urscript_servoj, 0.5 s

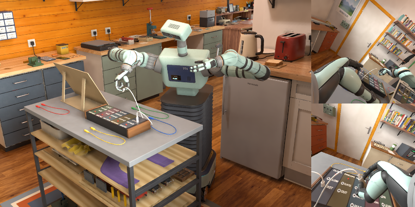R joints 120 57 -81 83 96 -90 128, 699 -148 186, 25 30 -92, 79 -62 1, 1, tips 15 28 90, 16 47 91, 5 38 53. L joints 53 88 -4 115 130 -46 88, 515 188 301, -3 -98 -17, -99 0 13, 81, tips 13 10 103, 18 -89 104, 3 -89 105. Torso joints 111. Base. Camera 2206 635 748, -87 -35 -35, -36 93 -4
servoj([2.0883, 0.9974, -1.4150, 1.4405, 1.6830, -1.5783, 2.2277]) # right
rq_move(251) # right
set_thumb([0.015, 0.028, 0.090]) # right
set_index([0.016, 0.047, 0.091]) # right
set_middle([0.005, 0.038, 0.053]) # right
servoj([0.9197, 1.5280, -0.0710, 2.0067, 2.2656, -0.7987, 1.5337]) # left
rq_move(0) # left
set_thumb([0.013, 0.010, 0.103]) # left
set_index([0.018, -0.089, 0.104]) # left
set_middle([0.003, -0.089, 0.105]) # left
set_torso([0.111])
set_base([0.000, 0.000, 0.0000])

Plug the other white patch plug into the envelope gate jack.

servoj([1.8506, 0.9775, -1.2895, 1.3552, 1.3168, -1.0218, 2.1400]) # right
rq_move(255) # right
set_thumb([0.017, 0.043, 0.082]) # right
set_index([0.018, 0.033, 0.083]) # right
